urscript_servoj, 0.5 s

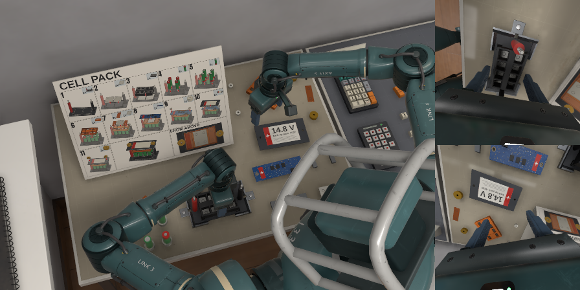R joints 90 29 -105 85 -89 75 -140, 508 -138 917, 0 -1 -100, -27 96 -1, 78. L joints 64 31 -90 109 65 -86 -21, 372 82 849, 0 1 -100, 98 -19 0, 72. Torso joints 436. Base. Camera -48 318 2144, 39 -21 -90, -46 -89 2
servoj([1.5656, 0.5144, -1.8378, 1.4917, -1.5574, 1.3068, -2.4406]) # right
rq_move(74) # right
servoj([1.1255, 0.5332, -1.5733, 1.9036, 1.1286, -1.4948, -0.3716]) # left
rq_move(87) # left
set_torso([0.436])
set_base([0.000, 0.000, 0.0000])

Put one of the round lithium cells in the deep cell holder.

servoj([1.5634, 0.5656, -1.8341, 1.5249, -1.5627, 1.3027, -2.0893]) # right
servoj([1.1737, 0.6766, -1.5049, 1.9983, 1.2101, -1.5424, -0.3723]) # left
rq_move(185) # left
set_base([0.000, 0.000, -0.0001])
